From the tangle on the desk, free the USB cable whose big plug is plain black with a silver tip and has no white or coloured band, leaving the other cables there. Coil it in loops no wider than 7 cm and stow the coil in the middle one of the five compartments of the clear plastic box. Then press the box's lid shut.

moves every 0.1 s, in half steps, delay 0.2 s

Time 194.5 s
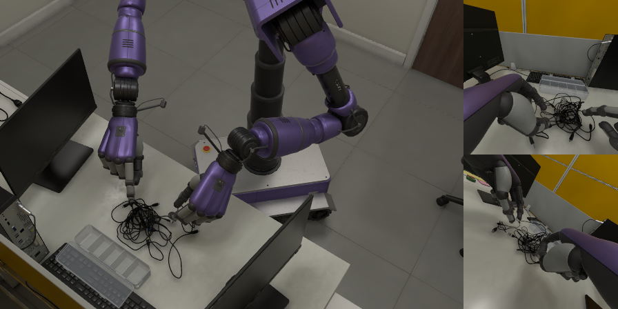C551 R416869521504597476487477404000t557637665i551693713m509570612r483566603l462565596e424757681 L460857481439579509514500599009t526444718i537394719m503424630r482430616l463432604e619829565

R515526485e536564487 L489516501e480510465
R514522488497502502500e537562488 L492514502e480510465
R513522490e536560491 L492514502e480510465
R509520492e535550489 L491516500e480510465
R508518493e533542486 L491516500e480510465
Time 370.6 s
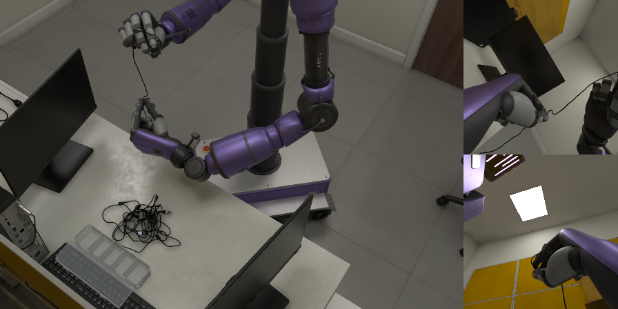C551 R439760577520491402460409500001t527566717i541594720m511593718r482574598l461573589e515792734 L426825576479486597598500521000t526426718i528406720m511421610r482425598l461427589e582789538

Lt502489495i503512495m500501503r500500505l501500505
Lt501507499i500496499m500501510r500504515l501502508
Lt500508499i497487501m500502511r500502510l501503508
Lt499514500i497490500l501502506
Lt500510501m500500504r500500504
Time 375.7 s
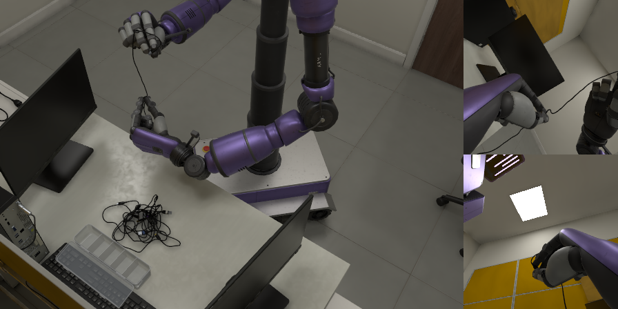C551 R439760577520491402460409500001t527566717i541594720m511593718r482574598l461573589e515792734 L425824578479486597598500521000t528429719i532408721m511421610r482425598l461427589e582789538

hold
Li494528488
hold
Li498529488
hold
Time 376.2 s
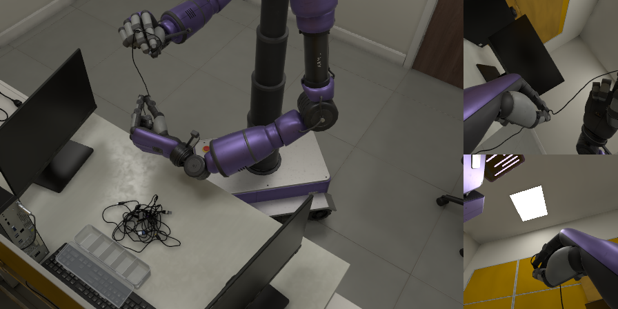C551 R439760577520491402460409500001t527566717i541594720m511593718r482574598l461573589e515792734 L425824578479486597598500521000t527429719i531408720m511421609r482425598l461427589e582789538

hold
hold
hold
hold
hold
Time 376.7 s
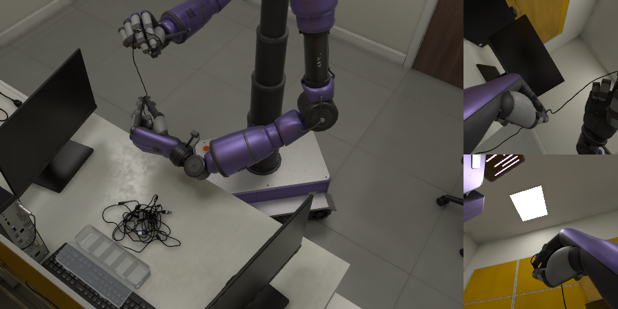C551 R439760577520491402460409500001t527566717i541594720m511593718r482574598l461573589e515792734 L425824578479486597598500521000t526429719i529408720m511421609r482425598l461427589e582789538

hold
hold
hold
hold
hold
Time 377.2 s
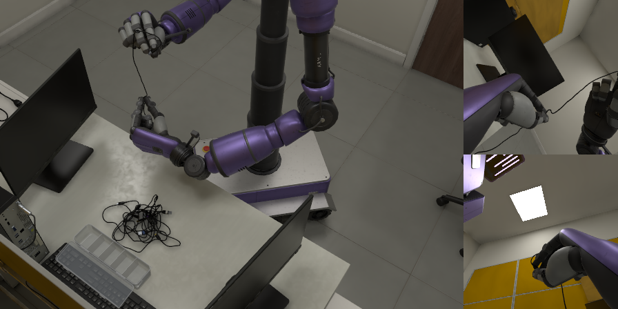C551 R439760577520491402460409500001t527566717i541594720m511593718r482574598l461573589e515792734 L425824578479486597598500521000t526429719i529408720m511421609r482425598l461427589e582789538

R503500498495500498500
R505500497492500498500
R505500493487500498500
R503500494485500497500
R505500493484500495500e479492450
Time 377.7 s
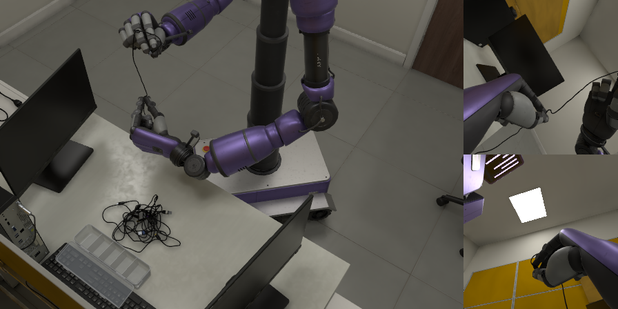C551 R439760577520485403459409506001t527566717i541594720m511593718r482574598l461573589e516792730 L425824578479486597598500521000t526429719i529408720m511421609r482425598l461427589e582789538

R503500494485500497500e470492459
R503498494489500497500e465492469
R503500496495498498500
R503498498497498499500
hold
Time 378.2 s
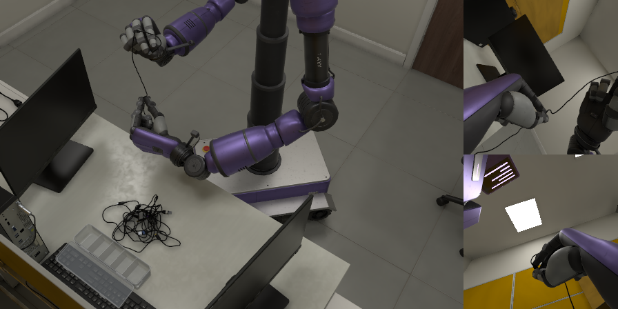C551 R439760576518472406456412517001t527566717i541594720m511593718r482574598l461573589e516791722 L425824578479486597598500521000t526429719i529408720m511421609r482425598l461427589e582789538

hold
hold
R502504503t502527490m499490495r500501499
Rt502519494i498492497m500496497r500499503l501499502e467496498
R503502501t500503498i500508501m500506500r500497511l501498506
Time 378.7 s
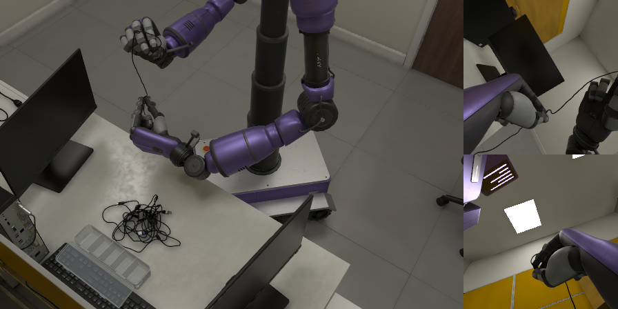C551 R439760575519472406456412517001t527566717i541594720m511593718r482575598l461573589e515791722 L425824578479486597598500521000t526429719i529408720m511421609r482425598l461427589e582789538

Rt500491500i499504498m500512501r500497509l502494511
Rt499489500i499506498m500513501r500498513l502497511
Rt499487501i501512500m500511501
Rt500496501i501510502m500504501r500498505l501500503
Ri501505501r500500502l500500502
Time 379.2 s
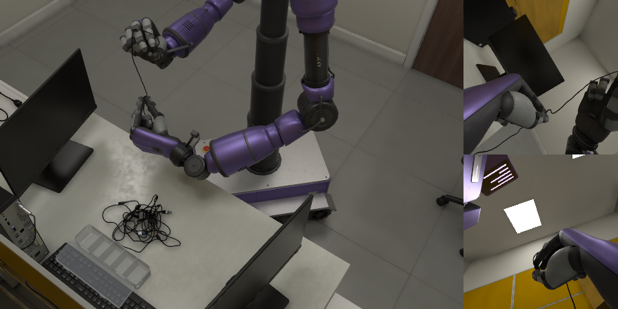C551 R439760575519472406456412517023t526556717i541603718m511608719r482571614l463569602e514791723 L425824578479486597598500521000t526429719i529408720m511421609r482425598l461427589e582789538

Ri500499500m500499500r500500501e473496492
R504500500m500499500
R504500500l501500501e467494498
R506502499
R504502500
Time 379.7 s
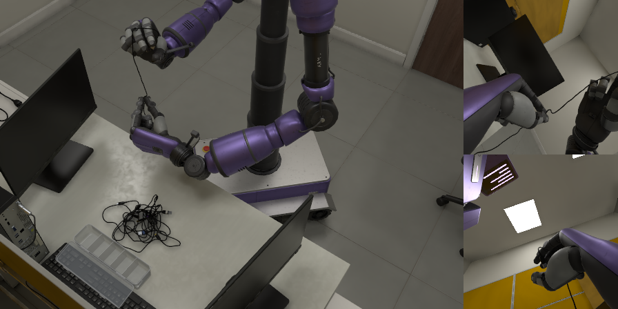C551 R440761575519472406456412517026t526556718i541607719m511608719r482570616l462568604e512791724 L425824578479486597598500521000t526429719i529408720m511421609r482425598l461427589e582789538

R506502499
R506500499
R506500499
R504500500
hold
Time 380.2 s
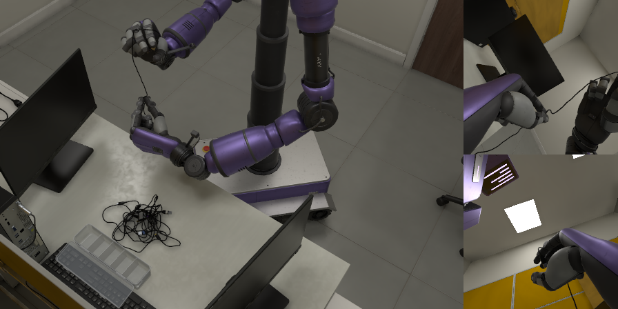C551 R440761575519472406456412517025t526556718i541607719m511607719r482570616l463568604e512791725 L425824578479486597598500521000t526429719i529408720m511421609r482425598l461427589e582789538

R503500501
hold
hold
R503500498t500497500i500504500m500504500
Rt500488500i500512500m500512500
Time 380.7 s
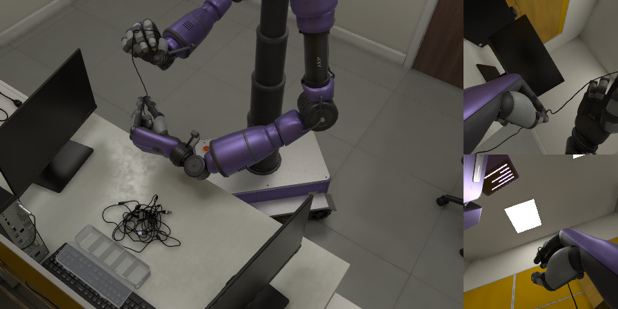C551 R440762575519472406456412517025t526556718i541607719m511607719r482570616l463568604e512791725 L425824578479486597598500521000t526429719i529408720m511421609r482425598l461427589e582789538

R505502497t500480500i500519500m500520500
Rt500475500i500521500m500521500
R506502499t500474500i500525500m500524500
Rt500474499i500527500m500531499
R505500497t500474500i500528500m500539498
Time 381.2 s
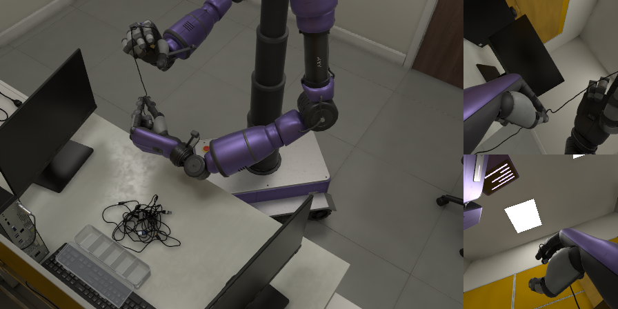C551 R441763574519472406456412517088t526524718i541638720m511638720r482570616l463568604e512791724 L425824578479486597598500521000t526429719i529408720m511421609r482425598l461427589e582789538

R503500498t500474500i500522500m500544496
R505502497t500474500i500524500m500544494
Rt500481498m501538493e466494496
R505500497t500488498m501526495
R503500498i500504499m502513497e461494499
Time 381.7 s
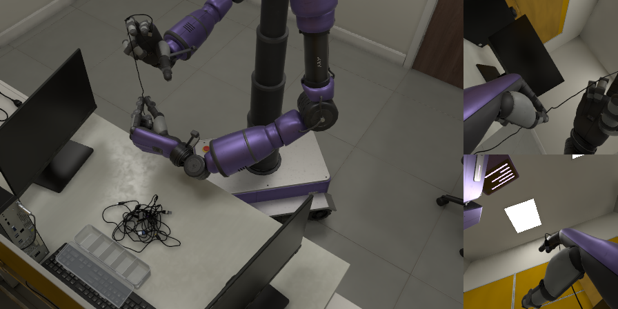C551 R442763573519471406455412518168t526487718i542676720m510695715r482571616l463568604e511791724 L425824578479486597598500521000t526429719i529408720m511421609r482425598l461427589e582789538

R505500497i500505499m502503500
R503500498i500505499m502497501
R506500499m502493502r501499499
R506500499m501490503
R505500497m501489503
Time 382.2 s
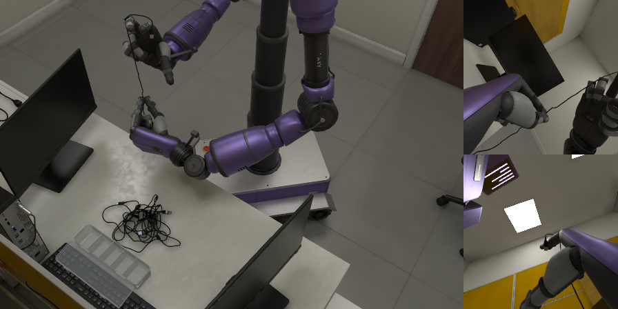C551 R442764573519471406455412518168t526482716i542683718m511700715r483570616l463568604e509791725 L425824578479486597598500521000t526429719i529408720m511421609r482425598l461427589e582789538

R505502497m500490502
R505502497m500492502r499500500
R505502497m500494501
R505500497m500495501
R506502499m500498500r500501500 L503498501
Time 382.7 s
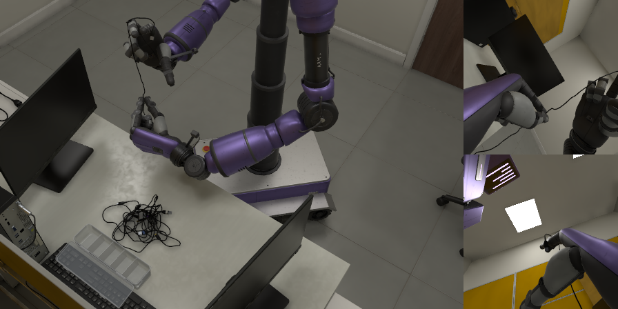C551 R442765572519472406456412517168t526482716i542683718m512684719r483570615l463568605e509791724 L425824578479486597598500521000t526429719i529408720m511421609r482425598l461427589e582789538

R506502499m499500500
hold
R503500498
R503502498
R505502497
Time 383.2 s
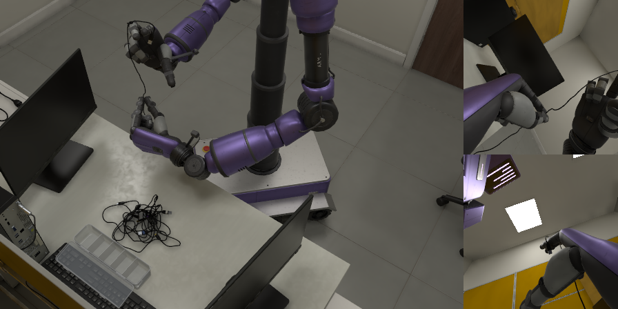C551 R443766571519472406456412517168t526482716i542683718m511683719r483570615l463568605e509791724 L425824578479486597598500521000t526429719i529408720m511421609r482425598l461427589e582789538

R506502499
R506502499
R503502498
R503502498
R505502497e468492493
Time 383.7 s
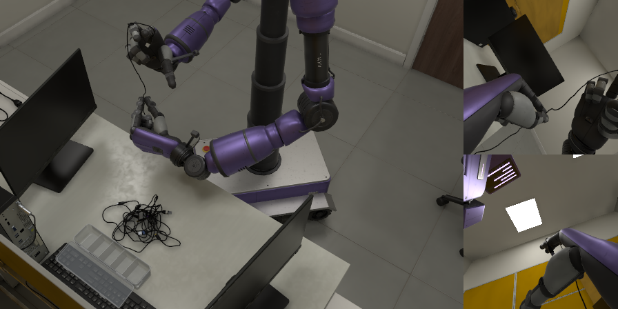C551 R444766570519472406456412517168t526482716i542683718m511683719r483570615l463568605e510791723 L425824578479486597598500521000t526429719i529408720m511421609r482425598l461427589e582789538

Re463492495
R504500500
R504500500e470492492
R505502497e473492488
hold
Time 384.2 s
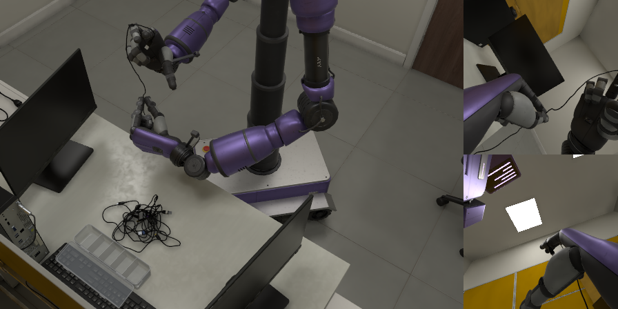C551 R444767570519472406456412517168t526482716i542682718m511683719r483570615l463568605e507790724 L425824578479486597598500521000t526429719i529408720m511421609r482425598l461427589e582789538

R505502497
R505500497
R507502496
hold
R504502500
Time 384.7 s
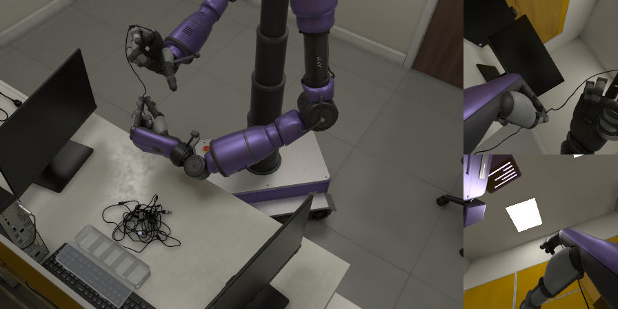C551 R445768569519472406456412517168t526482716i542682718m511683719r483570615l463568605e506790723 L425824578479486597598500521000t526429719i529408720m511421609r482425598l461427589e582789538

R504502500
R506502499
R505502497
R505502497
hold
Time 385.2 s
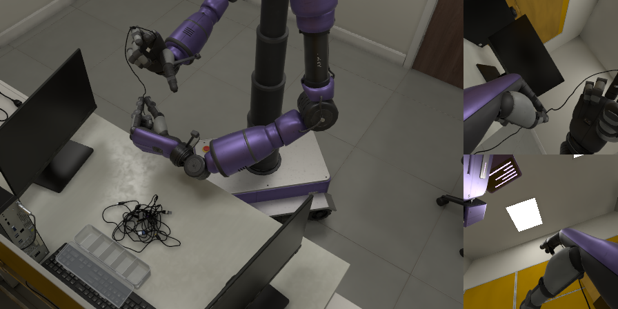C551 R445769568519472406456412517168t526482716i542682718m511683719r483570615l463568605e507790723 L425824578479486597598500521000t526429719i529408720m511421609r482425598l461427589e582789538

R503500498
R505502497
hold
R505502497
Re470494492
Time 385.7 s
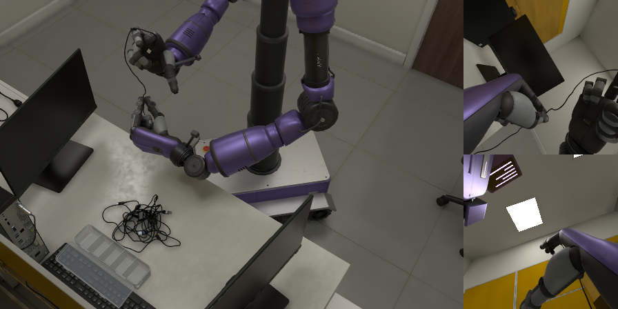C551 R446770568519472406456412517168t526482716i542682718m511683719r483570615l463568605e507790722 L425824578479486597598500521000t526429719i529408720m511421609r482425598l461427589e582789538

R506502499
Re467492493
R504500500
R502498499
hold
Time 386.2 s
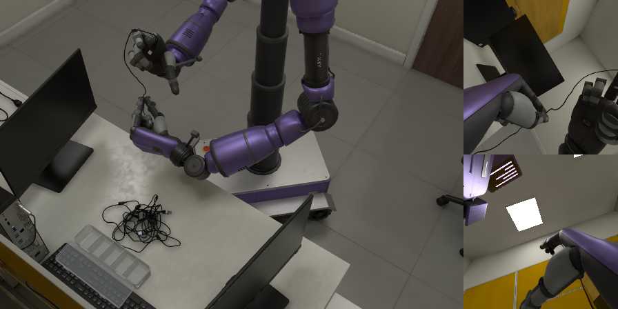C551 R446770567519472406456412517168t526482716i542682718m511683719r483570615l463568605e504790723 L425824578479486597598500521000t526429719i529408720m511421609r482425598l461427589e582789538

hold
hold
hold
R502498512 L505498497
R502498524 L509496492
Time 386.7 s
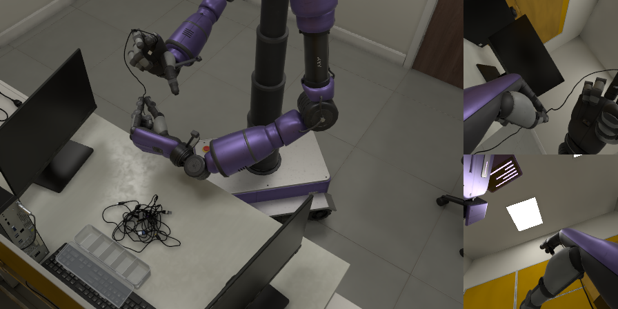C551 R446770567519472406456412517168t526482716i542682718m511683719r483570615l463568605e504789723 L425824578479486597598500521000t526429719i529408720m511421609r482425598l461427589e582789538

R500500541501500502500 L513494486
R501498550501500502500 L515492482
R502500556501502502500 L520488478
R503500555500502500500 L525484475
R507500553500502500500 L531478473502502499500
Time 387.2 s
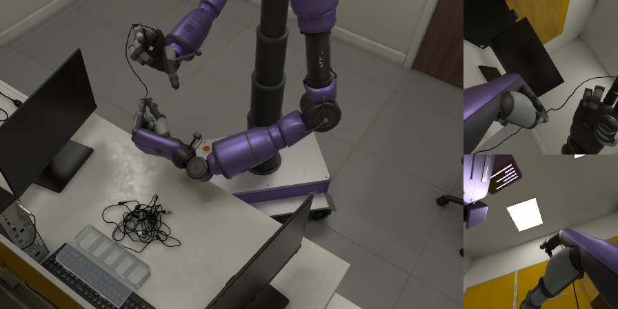C551 R446770579518474405457411516168t526482716i542682718m511683719r483570615l463568605e506790734 L429823573479487597598500521000t526429719i529408720m511421609r482425598l461427589e585788536

R510498547501502502500 L536476471
R512496534 L537474468
R511494524499502503500 L538474470502502499500e510490469
R500494509499504503500 L537472472e509490467
R489494501499504503500 L536472475
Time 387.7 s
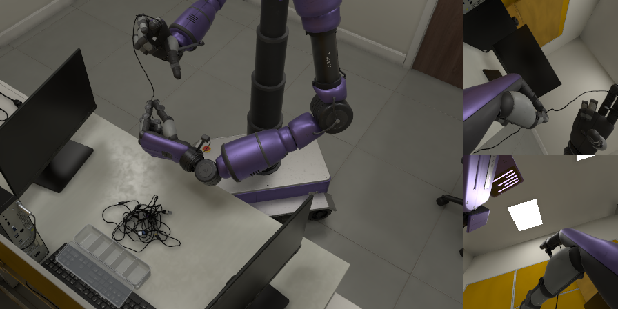C551 R448770589516477404458410515168t526482716i542682718m511683719r483570615l463568605e510791746 L438816565480487597598498520000t526429719i529408720m511421609r482425598l461427589e594785531

R485496497499502503500 L530478483503502501500
R486498496501502502500 L520486491
R494498497 L510492497
L503496498503502501500
hold
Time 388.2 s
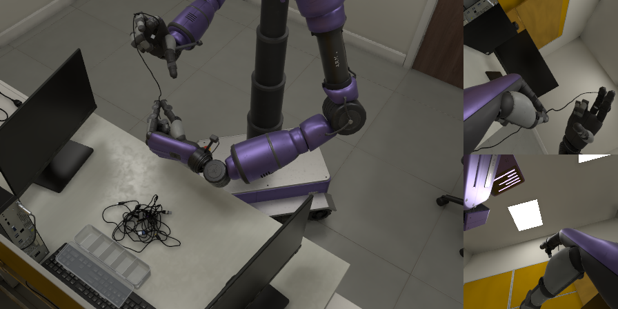C551 R444770588515477404460410515168t526482716i542682718m511683719r483570615l463568605e508791745 L443812562480487597598497520000t526429719i529408720m511421609r482425598l461427589e601782527

L503498501
hold
hold
hold
hold
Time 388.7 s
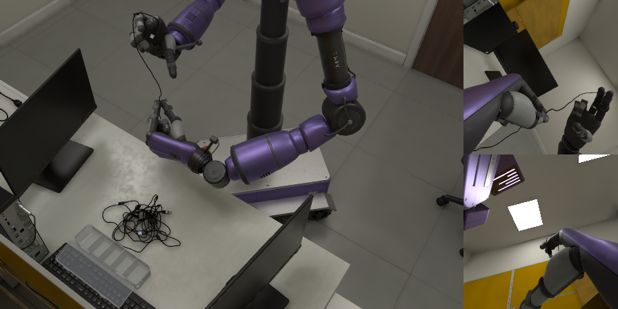C551 R444769588514477404460410515168t526482716i542682718m511683719r483570615l463568605e509791745 L443812561481486597598497519000t526429719i529408720m511421609r482425598l461427589e600782527

hold
hold
hold
hold
hold
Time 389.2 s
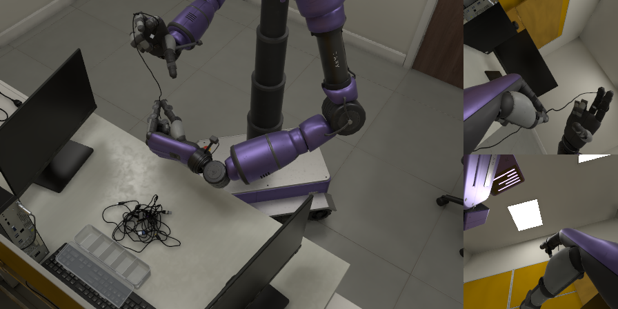C551 R444769588514477404460410515168t526482716i542682718m511683719r483570615l463568605e509791745 L443812561481486597598497519000t526429719i529408720m511421609r482425598l461427589e600782527

hold
hold
hold
hold
hold
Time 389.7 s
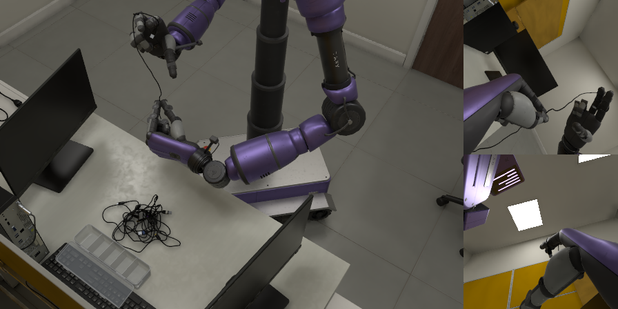C551 R444769588514477404460410515168t526482716i542682718m511683719r483570615l463568605e509791745 L443812561481486597598497519000t526429719i529408720m511421609r482425598l461427589e600782527

hold
hold
hold
hold
hold
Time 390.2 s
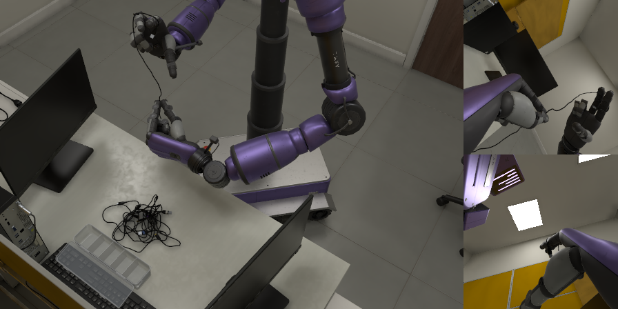C551 R444769588514477404460410515168t526482716i542682718m511683719r483570615l463568605e509791745 L443812561481486597598497519000t526429719i529408720m511421609r482425598l461427589e600782527

hold
hold
hold
hold
hold
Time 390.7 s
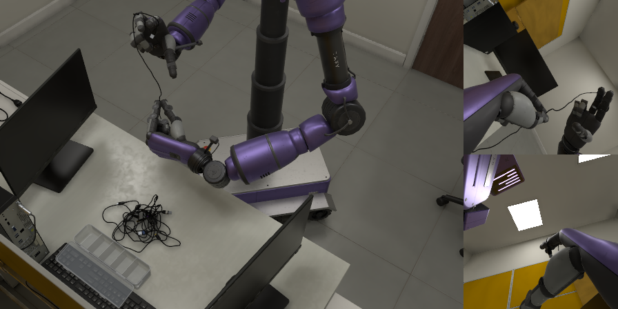C551 R444769588514477404460410515168t526482716i542682718m511683719r483570615l463568605e509791745 L443812561481486597598497519000t526429719i529408720m511421609r482425598l461427589e600782527

hold
hold
hold
hold
hold
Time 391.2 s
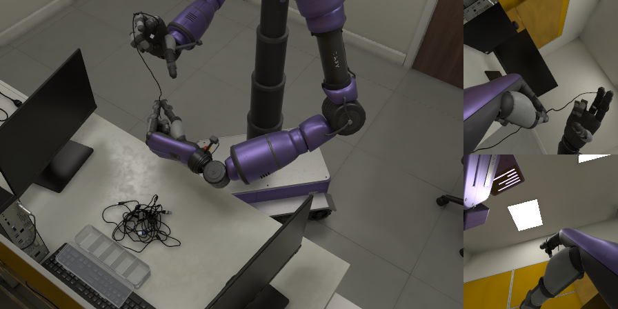C551 R444769588514477404460410515168t526482716i542682718m511683719r483570615l463568605e509791745 L443812561481486597598497519000t526429719i529408720m511421609r482425598l461427589e600782527

hold
hold
hold
hold
R494498497 L511492496
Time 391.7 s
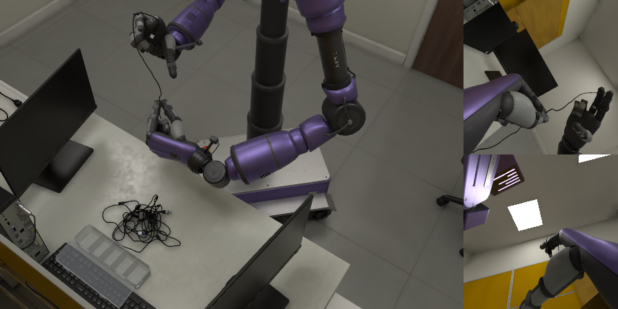C551 R444769588514477404460410515168t526482716i542682718m511683719r483570615l463568605e509791745 L443812561481486597598497519000t526429719i529408720m511421609r482425598l461427589e600782527

R483498491501502502500 L522482490
R471496482502504503500 L531470482501500497500r500499499
R464492472503506505500 L539462480501502497500
R461490462505506504500 L542456481502502499500
R460486458506506503500 L543454483502502499500
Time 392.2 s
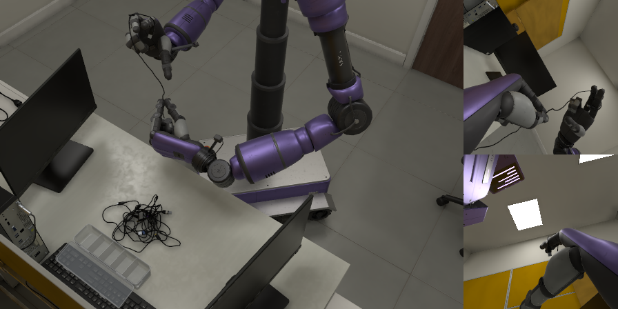C551 R438769584512478403462409516168t526482716i542682718m511683719r483570615l463568605e505790741 L449806558481487597598495519000t526429719i529408720m511421609r482425598l461427589e607778524

R463488454507508505500 L543452487504504500500
R463490454507508505500 L540448489504504500500e513482470
R464496452509508504500 L536448491504504500500e510482469
R462500453509508504500 L535448489504504500500e509482472
R463506454510508506500 L532450491504504500500
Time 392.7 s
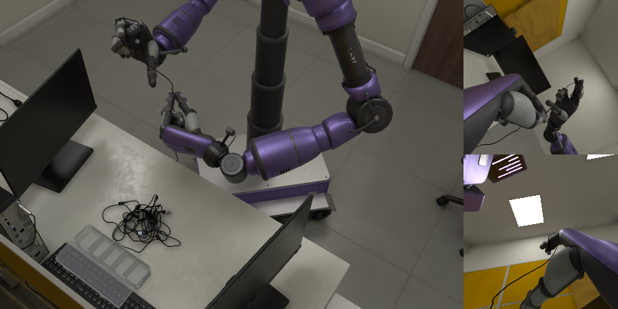C551 R426767571508483402467407514168t526482716i542682718m511683719r483570615l463568605e496788730 L459793554482487597598493517000t526429719i529408720m511421609r482425598l461427589e620770518

R464512456512506505500 L528448493504504500500
R467516457515506506500m500501500 L524446494504504500500
R469516460518506508500 L524444494504504500500
R475512464524506510500 L522444494504504500500
R483510466525506509500 L520446495503504498500e494486464
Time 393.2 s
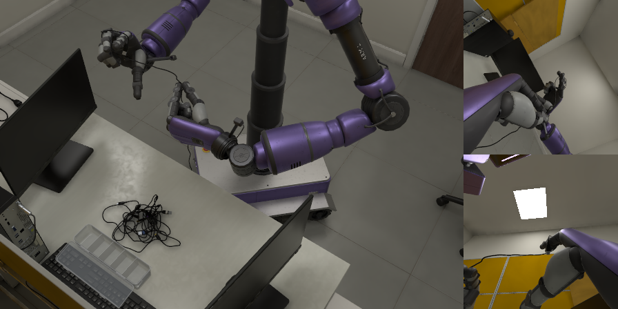C551 R415772558505494400474404504168t526482716i542682718m511683719r483570615l463568605e487784720 L467778552484486598598490515000t526429719i529408720m511421609r482425598l461427589e628762514

R490508478523506508500 L515460498e489492467
R495508491515504506500 L511474499504502500500e480502477
R500506500508504502500 L506488499e474512487
R504502503 L503496501e471516489
hold
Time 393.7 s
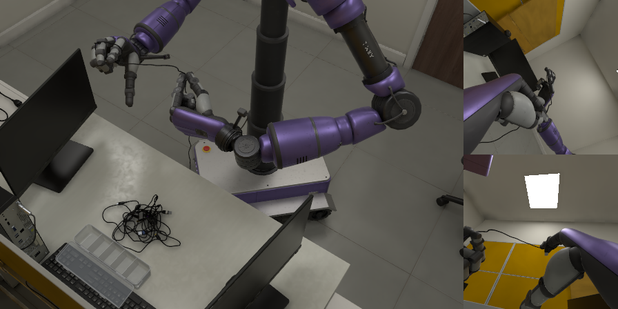C551 R413775553502508400478403491168t526482716i542682718m511683719r483570615l463568605e481782724 L469770551485485598598488514000t526429719i529408720m511421609r482425598l461427589e633757509

hold
Rm501500500
hold
hold
R504496500
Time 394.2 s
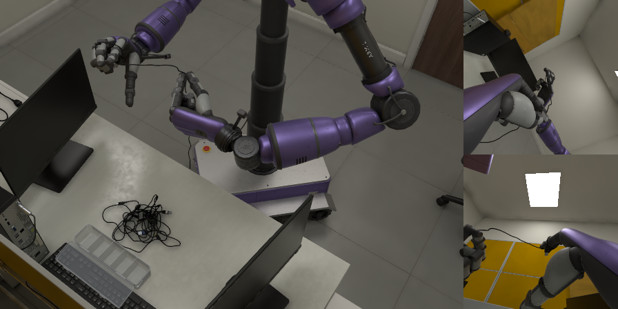C551 R413775553502508400478403492168t526482716i542682718m512683719r483570615l463568605e482783724 L469770551485484598598488513000t526429719i529408720m511421609r482425598l461427589e632757510

Rm499500500
hold
hold
hold
hold
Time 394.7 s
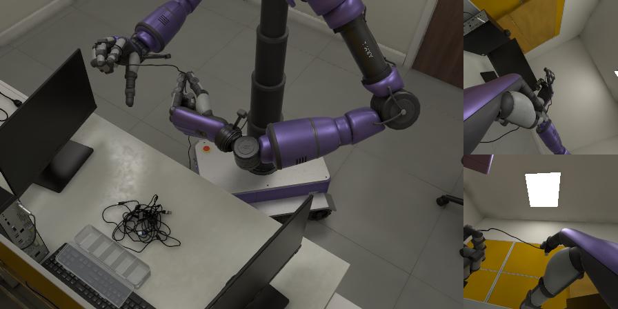C551 R413775553502508400478403492168t526482716i542682718m511683719r483570615l463568605e482783724 L469770551485484598598488513000t526429719i529408720m511421609r482425598l461427589e632757510

hold
hold
R500504500505500502500 L505488502
R497512499511500503500 L507478501
R497526506517500506500 L507466501501502497500
